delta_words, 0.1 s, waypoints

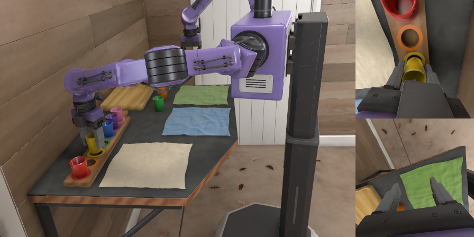R 41 398 1539, 0 100 0, 96 0 -29, 70. L -317 481 893, 0 100 0, -89 0 46, 48. Base. Camera 540, -3 42 91, 100 8 0

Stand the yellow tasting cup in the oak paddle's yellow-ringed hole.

R right 0 L down 8 close 4 B500500500
